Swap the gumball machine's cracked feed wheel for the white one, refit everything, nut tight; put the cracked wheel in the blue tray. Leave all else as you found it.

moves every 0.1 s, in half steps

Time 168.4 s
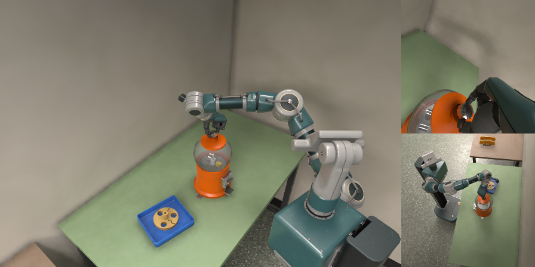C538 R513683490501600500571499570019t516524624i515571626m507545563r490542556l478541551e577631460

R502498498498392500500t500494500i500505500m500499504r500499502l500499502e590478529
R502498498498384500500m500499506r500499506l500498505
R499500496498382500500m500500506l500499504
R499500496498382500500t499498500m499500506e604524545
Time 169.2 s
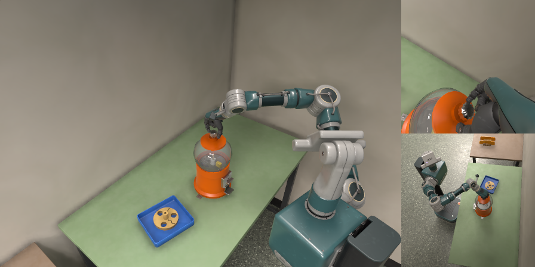C538 R513682490501600500427501568027t515518624i515576626m506543573r490541564l479539557e614639475

R498498498498392500500r500500502
R498500498496394501500l500500502e500594539
R498500500496394501500r500499501
R500502500496392499500
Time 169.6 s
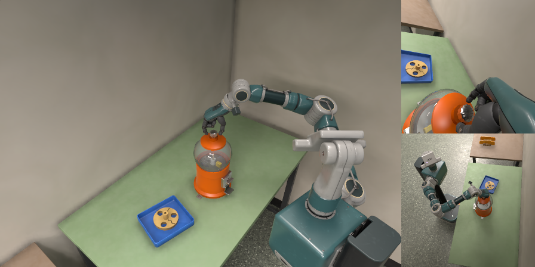C538 R513682490501600501400501500027t515518624i515575626m506543574r490541566l478539559e615654482

R500500498498388498500
R499498496498386498500
R497498497498386498500t500502500i500496500e390514485
R499500496498404498500t500508500i500491500
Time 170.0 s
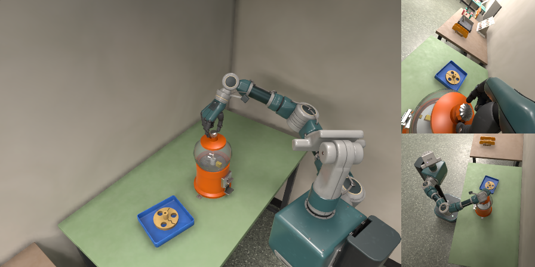C538 R513682491500600500429500430026t515518624i515575626m506543574r490540566l478539559e598661482

R499500496500430498500t500512500i500494500
R501500496500462498500t500506500i500493500
R501498496500488500500t500501499i500496499
R501500494502516500500t500508497i501489497m500500499r500501498l501500499
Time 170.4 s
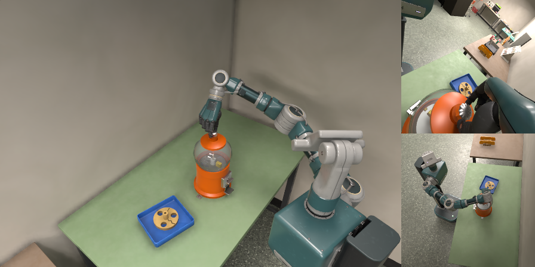C538 R513682491500600500455500410017t515523625i515568626m506543574r490540566l478539559e588661479

R501500496502542498500t501516496i503483495m500500497r500500497l501500497
R501500496502574500500t502520494i503482494m500500497r500500497e576500520
R501500496502600500500t504521494i503481494m500500497r500500497l501500497
R503500495502614502500m500500497r500500497e605480510
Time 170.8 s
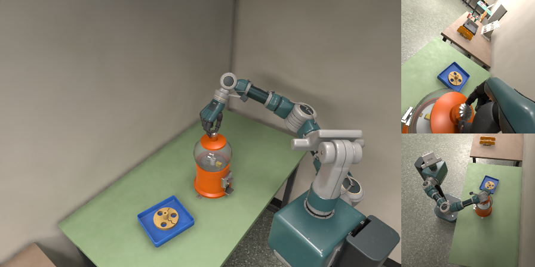C538 R513682491501600501420501439015t513524624i515566625m506544570r490540563l479539556e602661483

R503500493500618502500t505520495m500500497r500500497l500500498
R502500491500614502500t506520495m500500497r500500497l500500498
R500500492500610502500e544450484
R500500492502608502500t507519495m500500497r500501497l500501498e520438477
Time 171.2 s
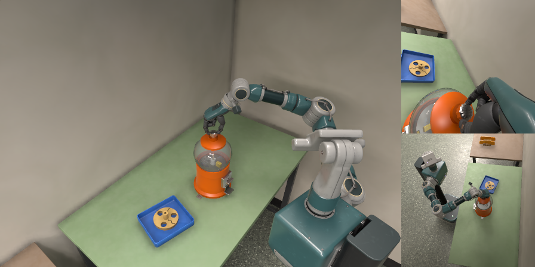C538 R513682491501600500401501514015t512525624i515566625m506544567r490540559l479539554e616653482

R500500490502608502500e494436475
R500502490502610500500e468440474
R498502492502614500500t507518495m500501498r499501499l500501499e444438469
R498500492504618499500
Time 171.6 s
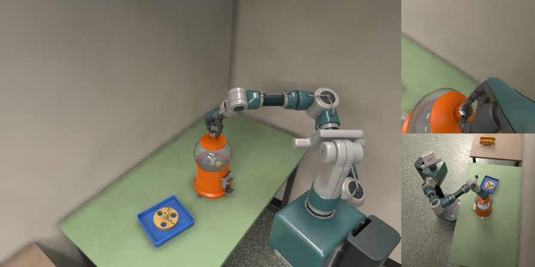C538 R514682491500600499438501579014t513526624i515568625m506544564r490541557l479541552e612640476

R498500492504620499500
R496500493502620500500r500502499l500501499e397468461
R497500495502620500500e392478458
R497498495504620499500
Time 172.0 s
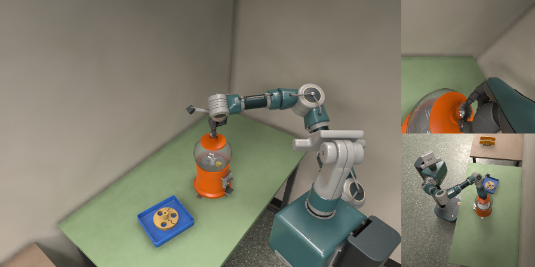C538 R514682490500600499516501599015t514526624i515567625m506545563r490543556l478542551e593633468

R497500495504618499500e392504456
R495500495504604499500e406506455
R495498497502582500500e428508463
R497498497502552500500t503509498i502489497
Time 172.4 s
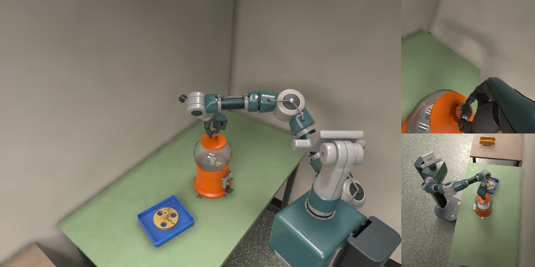C538 R513683490500600500577500564015t515527624i515568626m506545563r490543556l478542551e575633460

R497498497502526500500t500499500i500499500e477504487
Ri500501500
R498498498500502500500t500498500i500501500
Rt500498500i500501500
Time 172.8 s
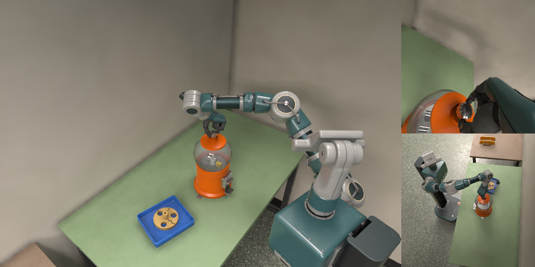C538 R513683490500600500583500555018t514525624i515571626m506545563r490543556l478542551e572633459

Rt500497500i500501500
Rt501494500i501505499m500499504r500498503l500498503
Rm500499507r500497504l500499503
Ri500503500m500499507r500498506l501498506
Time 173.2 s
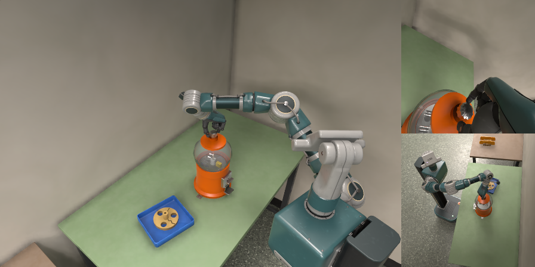C538 R513683490500600500583500555023t515521624i515574625m506544565r490542558l478541552e572634459

Rt500499501m500500506l501500503
R502500498m500500504l500500503
Ri500499500m500500503r500500502l500500502
Rr500500502
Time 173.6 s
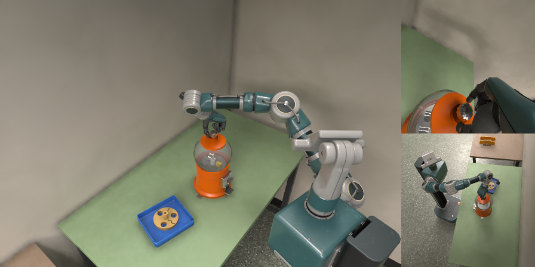C538 R513683490500600500583500555026t515519625i515576626m506543573r490540563l478540557e572634459

Rr500500502
R499498496500496500500r500500502l500500501
R499498496500478500500
R502498498500456500500
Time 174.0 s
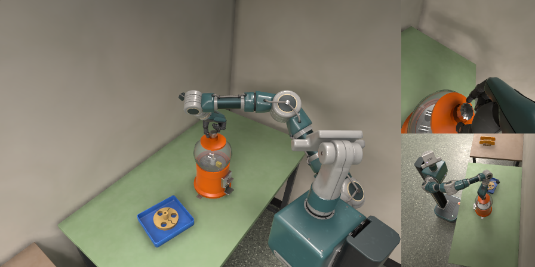C538 R513683490500600500578500563026t515519625i515575626m506543574r490540566l478540559e574633459

R502500498500424500500l501499501e559476516
R502500498498398500500
R501500496498386500500
R501498496498384500500e603500539
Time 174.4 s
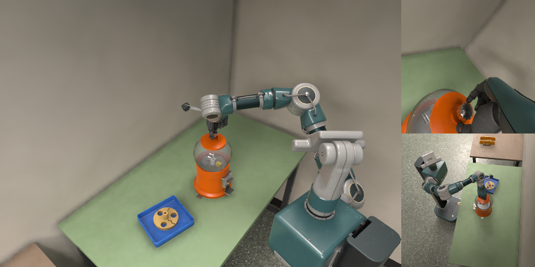C538 R513683490500600500519500598026t515519625i515575626m506543574r490540566l479539560e589629464

R499500496500384500500
R499498494498382500500
R499500496498382500500e594550545
R498500498498384500500
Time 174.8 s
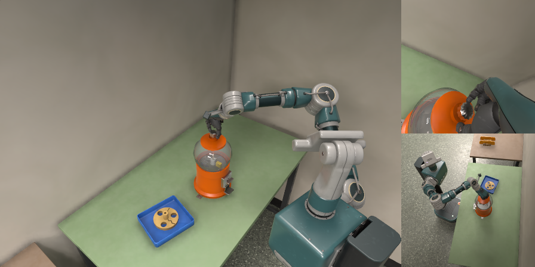C538 R513682490501600500441500580026t515519625i515575626m506543574r490540566l479539560e609634473

R497500497498388500500
R497500497498394500500
R498498498498396500500e512582536
R498498498498396500500
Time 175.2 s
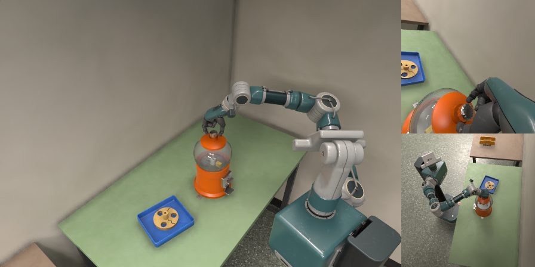C538 R513682490501600501402501518026t515519625i515575626m506543574r490540566l479539560e617648480

R500500500498394500500
R500500498498390498500
R497500497498386498500
R497500497498384498500
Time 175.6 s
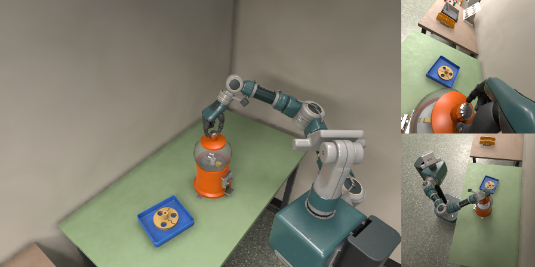C538 R513682491500600501417501445026t515519625i515575626m506543574r490540566l479539560e606659483

R497500497498394498500t500505500i500495500
R499498496498416498500t500511500i500489500
R501498496500446498500t500505499i500495499
Rt501510498i502491498m500500498r500500498l500500498
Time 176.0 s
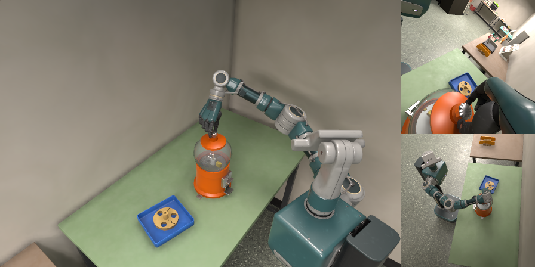C538 R513683491500600500455500411017t515524625i515569625m506543574r490540566l479539560e589661480

R501498496502504500500t501517495i502486495m500500497r500500497
R501498496502528500500t501518495i502483495m500500497r500500497l501500497e530496508
R503498495502556500500t501520495i502482495m500500497r500500497
R501498494502586500500t503519495m500500497r500500497l501501497
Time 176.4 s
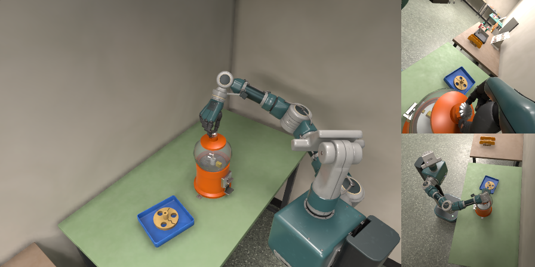C538 R513683491501600501433501425015t513526624i515567625m507543570r490540562l479539556e594661481

R501500494500608502500m500500497r500500497e603488514
R501500494500618502500m500500497r500500497l500500498
R501500494500618502500m500500497r500501497l500500498
R500500492502612502500
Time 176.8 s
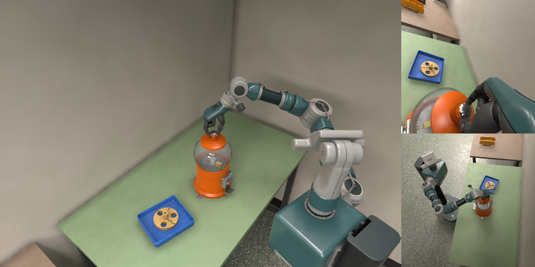C538 R513682491501600500400501496014t513526624i515567625m507543566r490541558l479540553e613657483

R500500492502608502500t506519495m500500497r500501498l500501498e531444481
R498502492502608502500e507438478
R498502492502610502500e482438475
R498500492502612500500m500501499r499501499l500501499e455440473
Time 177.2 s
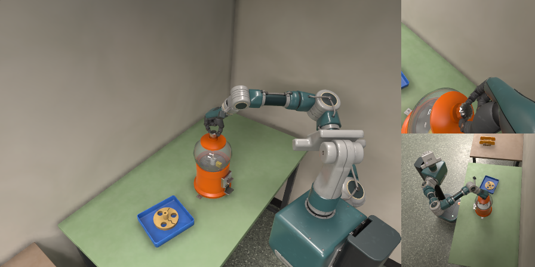C538 R514682491500600500424500565014t513526624i515568625m507544563r490541557l479541552e616645479

R498500492502616500500e433442468
R497500495502618500500e414448464
R497500495504620499500t506518495m500501500r500502499
R497500497504620499500
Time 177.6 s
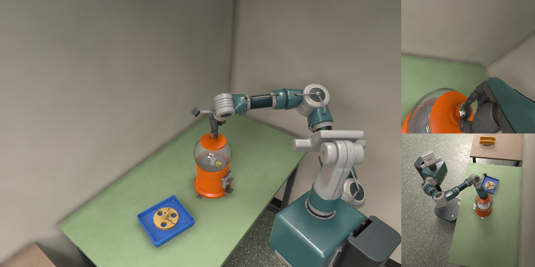C538 R514683491500600499496501600015t514527624i515568625m507545563r490543556l478542551e600634472

R497500497504620499500e392488458
R495500497504618499500
R495500497504614499500e397500451
R498500498502594500500
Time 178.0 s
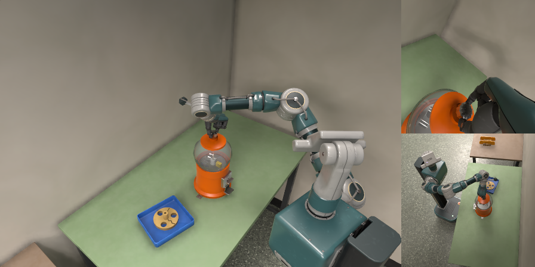C538 R513683490500600500562500579015t514527624i515568625m507545563r490543556l478542551e580633463

R498498498502568500500t504514496i502486496e442506468
R498498498502538500500t501504499i501495499
R498498498502512500500t500499500i500501500
R500500498500482500500i500501500
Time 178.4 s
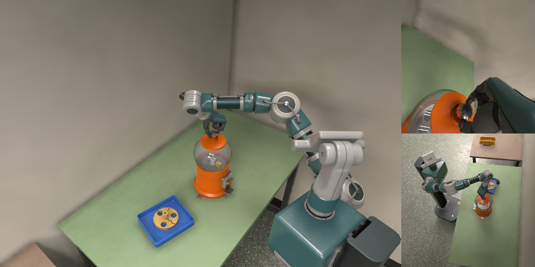C538 R513683490500600500583500556017t513526624i514570625m507545563r490543556l478542551e573634459

R500500498500456500500t501498500i500501500
R502498498500424500500t501498500i500501500e559474516
R502498498500400500500t500493500i500505500m500499502r500499501l500499501
R501498496500386500500t500494500m500499505r500499502e597482532
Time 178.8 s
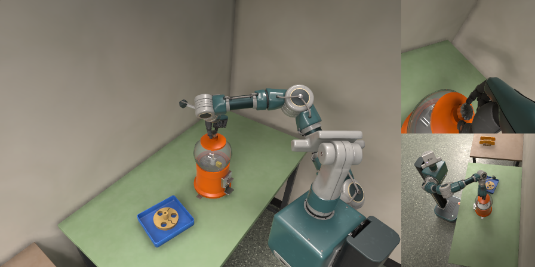C538 R513683490500600500539500592024t514521624i514574625m507544564r490543556l478541551e584630462

R501500496498382500500i501503500m500498507r500498506l501498505
R499500496498382498500t501499500m500499507r500499504l501499504
R499500496498384500500m500500506r500499506l501498504e600534544
R497500497498384500500r500499505l501499503
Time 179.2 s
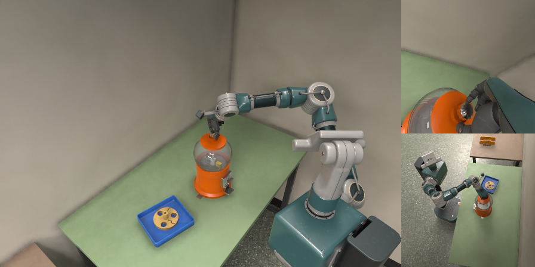C538 R513683490501600500459500591026t515518624i515575625m507543573r490541563l479539556e604632471

R499498496498384500500r500498503
R500500498498388500500r500500502e562564538
R498500500498394502500r500500501l500500501
R496498499498396500500e512584536
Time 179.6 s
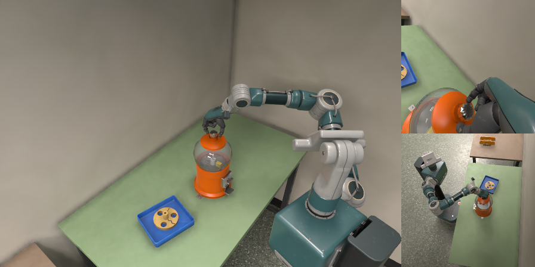C538 R513682490501600501407500536026t515518624i515575625m507544574r490540566l479538558e617644478

R498500498498396500500
R500502498498392498500l500501501
R500500498498390498500
R497498497498386500500
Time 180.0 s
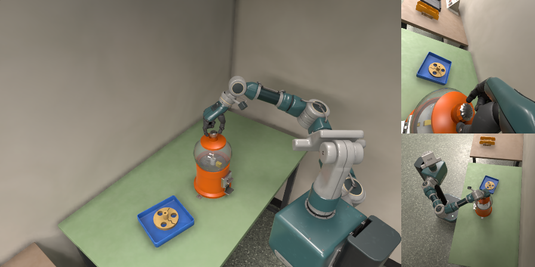C538 R513683491501600501407501463026t515518624i515575625m507544574r490540566l479539559e611658483

R498498498498384500500
R500500498498394498500t500505500i500495500
R499498496500418498500t500510500i500490500
R501498494500446498500t500503500i500497500
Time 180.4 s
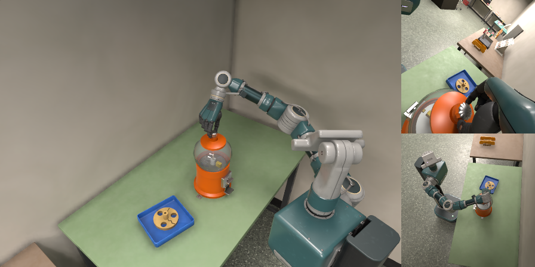C538 R513683491500600500446500416019t515523624i515571625m507544574r490540566l479539560e592662481

Rt501508498i501493498m500500498r500500498l500500498
R501500496502492498500t501515496i502487496m500500497r500500497
Rt501519495i502483495m500500497r500500497l501500497
Rm500500497r500500497
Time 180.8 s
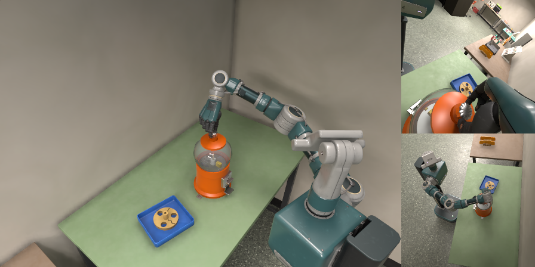C538 R513683491500600500456500410015t515525624i515567625m507544571r490540563l479539557e588661479

R501498496500506500500t502525492i503477492m500500497r500500497l501501498e504494501
R501498496500518500500t503526492i504476492m500500497r500500497l501501498
R501498496502534500500t503527491i504475491m500500497r500500497l500500498
R499500496502552500500m500500497l500500498
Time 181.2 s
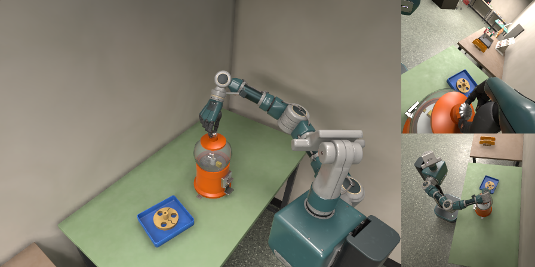C538 R513683491501600500442501418015t514525624i516567625m507544567r490540559l479540554e592661481

R501500496500566502500m500500497r500501497l500500498
R501500496500570502500e572498513
R499500494500570502500t505528491m500501498l500501498
R499500494502570500500
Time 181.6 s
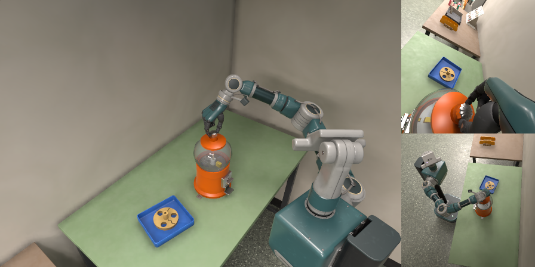C538 R513683491500600500411500455015t513525624i516566625m507544564r491541557l479541552e605660483

R499500494502570500500t506528491r499501499e553478497
R499500494502570502500
R501500494500570502500
R501502494500570502500m500500499r500502499l500501500
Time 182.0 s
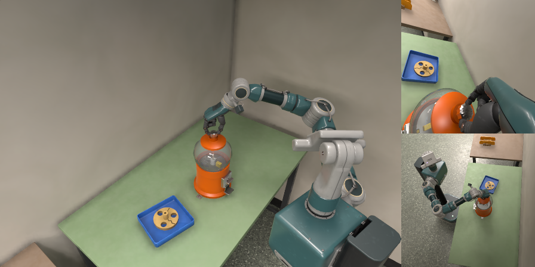C538 R513682491500600500400500502015t512526624i516567625m507545563r490542556l478541551e615656482

R499502494502570500500
R499502496502570500500t509527491e505456485
R499502496502570500500
R501502494502570500500
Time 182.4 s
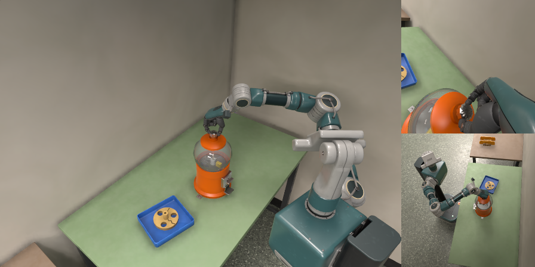C538 R513682491499600500413499549015t513526624i516567625m507545562r490543556l478542551e617648480

R499502494502572498500
R499502494502572498500
R499500494502572500500e459462480
R499500494502570500500
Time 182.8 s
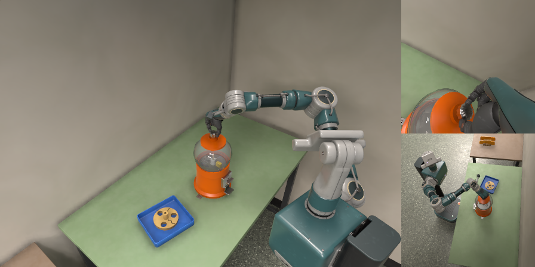C538 R513682491499600500447500585015t512526624i516567625m507545562r490543556l478542551e611640476

R499500494502570500500
R499500496502572498500e440474476
R501500496502572498500t511527491i503476491
R501500496502572498500
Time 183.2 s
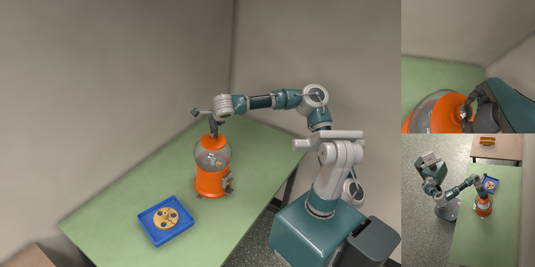C538 R513682491499600500492500600014t510527623i516567625m507545562r490543556l478542551e600635472

R501502496500564498500
R502498498500486500500t514527491e511504506
hold
Rt516527491
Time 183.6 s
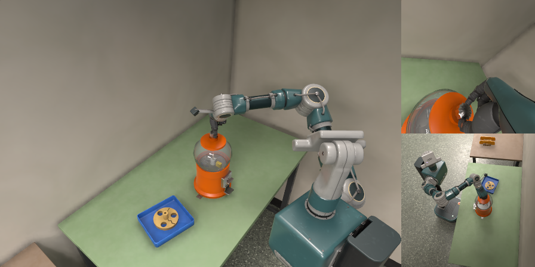C538 R514682491499600500491499600015t515526624i516567625m507545562r490543556l478542551e600634471

R495500495
R495500495
R497500497500500500500
hold
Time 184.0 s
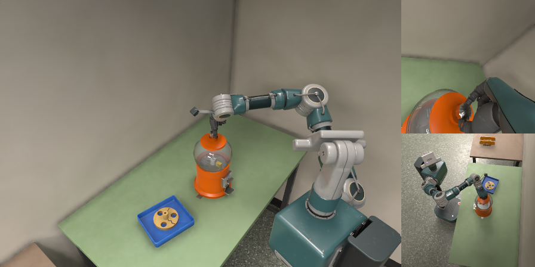C538 R514682491499600500491500600015t514526624i516567625m507545562r490543556l478542551e599634471

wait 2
Rt508522493i502481494
Rt503509498i500493498
Rt500499500i500501500
Rt501499500i501501500
Rt502498500i501501500
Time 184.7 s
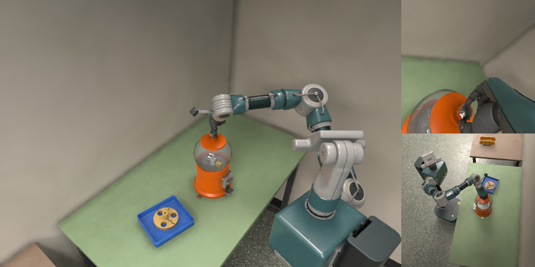C538 R513682491499600500491500600018t513524624i515569625m507545562r490543556l478542551e599634471

Rt501498500i500502500
Rt501495500i500505500m500500501r500499501l500500501
Rt501492500i500509500m500499506r500498504l501498503
Rt501494500i500506500l501497504
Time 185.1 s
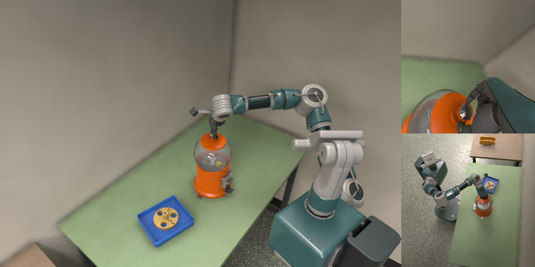C538 R513683491499600500491500600027t515518624i516576625m507544566r490542558l478541553e599634471

Rm500500506r500499506l500499504
Rt500504500i499499500m499500507r500499507l500499506
R499492496t500506500i499493500
R499482496t500502500i500499500
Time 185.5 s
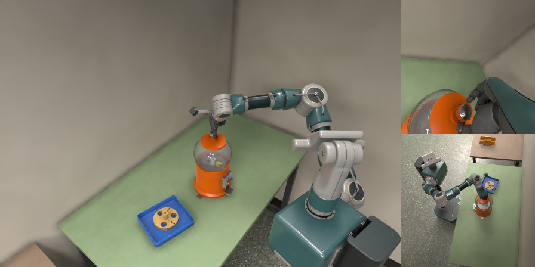C538 R513682491499600500491500600023t515521624i515574625m506543574r490540566l478539559e599634471

R499470494t501510499i501492499m500500499r500500499l501500499
R503460493t500499500i500500501m500500501r500500501l501500500
R513454485t500497501i500502501m500500501r500500501
R527454474500502500500r500500501
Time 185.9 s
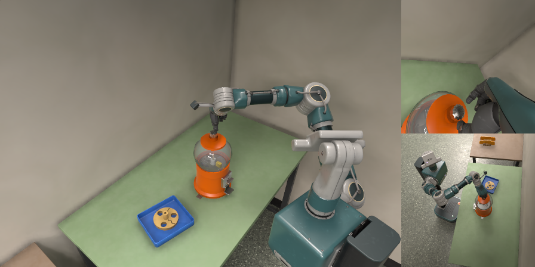C538 R515674489499600500491500600023t515520624i515574626m506543574r490540566l479539560e600632470

R542462460t500491500i500507500
R552472450t500490500i500510500e543478491
R554480447
R551486452t500495500
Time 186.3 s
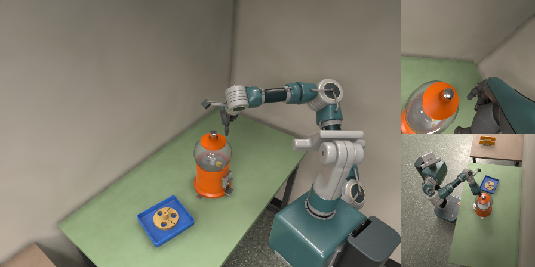C538 R525668480499600501492499600038t515511625i515584626m506544574r490540566l479539560e609628468

R537492463
R523494474
R511496485
hold
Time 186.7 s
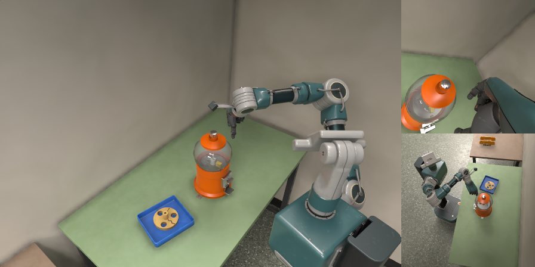C538 R530667476499600500492500600040t515509625i515584626m506544574r490540566l479539560e613627468

hold
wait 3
R497500495
hold
hold
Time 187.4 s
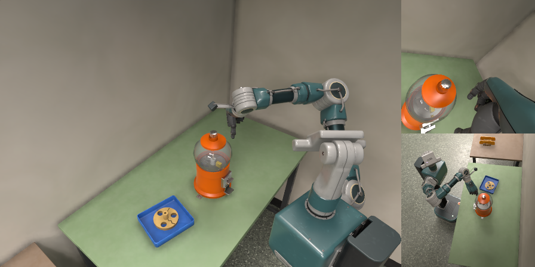C538 R530668476499600500492500600040t515509625i515584626m506544574r490540566l479539560e613627468

hold
hold
hold
hold
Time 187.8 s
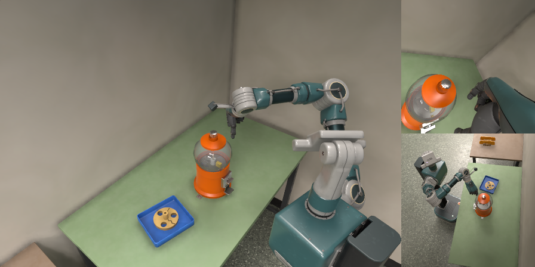C538 R530668476499600500492500600040t515509625i515584626m506544574r490540566l479539560e613627468

hold
hold
